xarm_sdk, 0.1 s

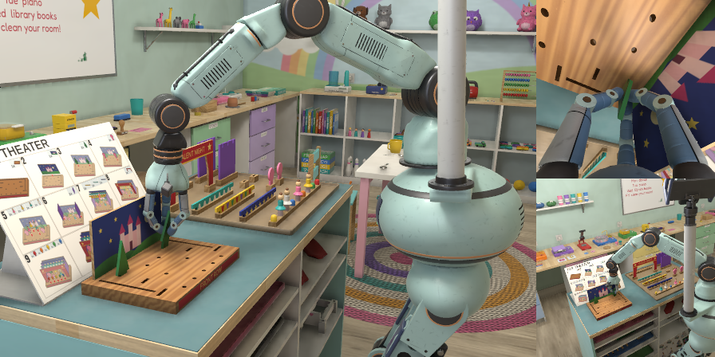R 491 379 68, 6 0 -100, 100 1 6, 3, tips 0 -12 147, 6 6 145, -7 6 145. Base. Camera -120 1361 476, 35 -90 -25, -93 -36 2
arm.set_servo_cartesian([490.7, 379.4, 68.4, 176.5, 0.2, 90.8])
arm.set_gripper_position(21)
arm.move_thumb(0.0, -11.9, 147.0)
arm.move_index(6.4, 5.6, 144.9)
arm.move_middle(-6.7, 5.6, 144.7)
base.move(0.0, 0.0, 0.0)

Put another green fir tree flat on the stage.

arm.set_servo_cartesian([490.9, 379.5, 68.0, 176.4, 0.2, 90.8])
arm.set_gripper_position(0)
arm.move_thumb(0.0, -3.8, 143.2)
arm.move_index(1.6, 0.7, 141.4)
arm.move_middle(-1.9, 0.8, 141.2)
base.move(-0.1, 0.0, 0.0)
